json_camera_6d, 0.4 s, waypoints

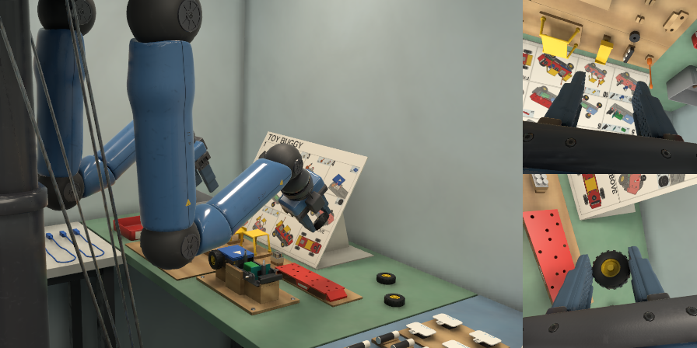R 122 96 1531, 35 53 77, 65 -73 21, 43. L -145 23 1746, 35 78 53, -68 -18 71, 56. Base. Camera 595, 2 -97 -23
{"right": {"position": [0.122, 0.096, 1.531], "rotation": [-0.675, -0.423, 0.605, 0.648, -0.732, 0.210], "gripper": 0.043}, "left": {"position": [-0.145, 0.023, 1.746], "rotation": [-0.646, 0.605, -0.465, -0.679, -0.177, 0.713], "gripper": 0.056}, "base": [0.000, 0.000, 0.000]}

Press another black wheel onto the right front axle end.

{"right": {"position": [0.040, 0.108, 1.474], "rotation": [-0.892, -0.027, 0.451, 0.277, -0.822, 0.497], "gripper": 0.033}, "left": {"position": [-0.144, 0.023, 1.746], "rotation": [-0.646, 0.605, -0.465, -0.679, -0.177, 0.713], "gripper": 0.056}, "base": [0.000, 0.000, 0.000]}
